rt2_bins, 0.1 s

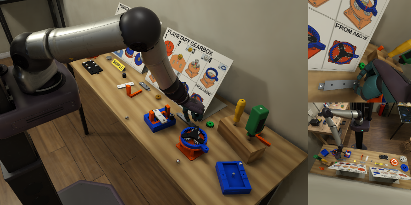R 555 -202 38, 0 0 -100, 87 -50 0, 7, tips 15 31 124, 15 62 125, 7 44 74, -10 40 66, -22 39 60. Base. Camera -17 -722 762, 44 62 -64, 82 -58 0

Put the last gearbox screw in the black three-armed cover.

0 128 128 125 128 128 128 236 128 128 128 128 128 128 128 128 128 128 128 128 128 128 128 128 128 128
